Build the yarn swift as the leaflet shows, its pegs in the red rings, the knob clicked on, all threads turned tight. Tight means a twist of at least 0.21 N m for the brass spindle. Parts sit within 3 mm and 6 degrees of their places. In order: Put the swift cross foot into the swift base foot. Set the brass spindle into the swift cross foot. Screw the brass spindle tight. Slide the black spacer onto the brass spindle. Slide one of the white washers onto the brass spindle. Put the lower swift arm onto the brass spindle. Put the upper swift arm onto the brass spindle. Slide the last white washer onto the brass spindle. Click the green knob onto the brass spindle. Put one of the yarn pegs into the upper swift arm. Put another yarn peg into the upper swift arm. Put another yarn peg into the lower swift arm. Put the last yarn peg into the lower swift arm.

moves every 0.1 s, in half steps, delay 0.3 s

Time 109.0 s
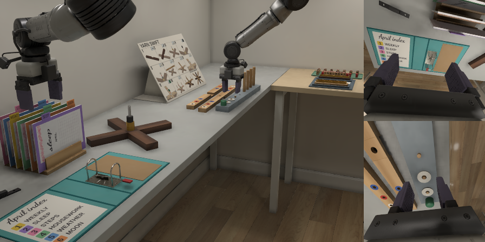C519 R552620685501600500588499452047e611517674 L407578506500600500544500590094e461514447

R500514500
hold
R500500500500500500460
R500500500500500500460
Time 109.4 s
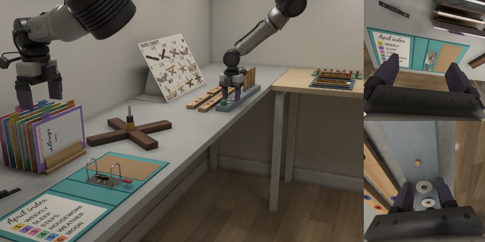C519 R552628685501600500588499452047e607523671 L407578506500600500544500590094e461514447

R500500500500500500460
R500500500500500500460
R500500500500500500465
hold
R500498500
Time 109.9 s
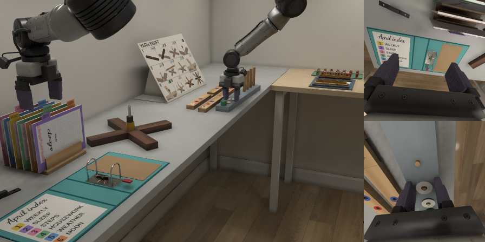C519 R552628685501600500588499452035e607524671 L407578505500600500544500590094e461514447

R500490500
R498478500
R493464497
R486454486
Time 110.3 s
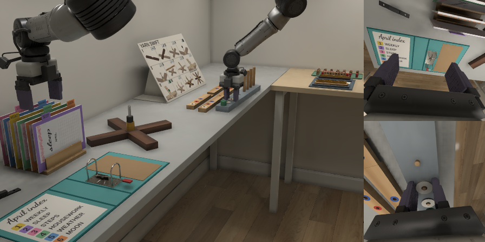C519 R552628685501600500588499452031e607524671 L407578505500600500544500590094e461514447

R464454467e505492503
R443460448e493514493
R423470435500498500500e481536481
R418478426e471552470
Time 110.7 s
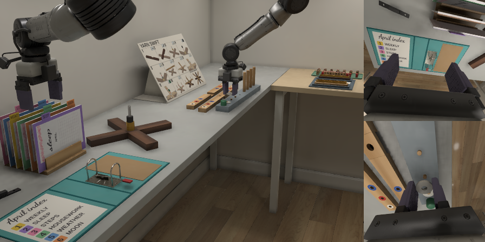C519 R550620683501600500588499452031e610520672 L407578506500600500544500590094e461514447

R413482424e464560465
R415482424e458564462
R416482426e451564461
R416482426e445562460
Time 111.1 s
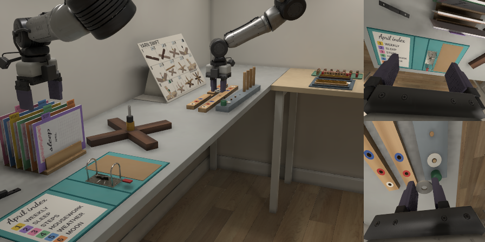C519 R534614670501600500588499453031e606526668 L407578505500600500544500590094e461514447

R415484424e439560457
R415484424498498500500
R413482424
R414482426
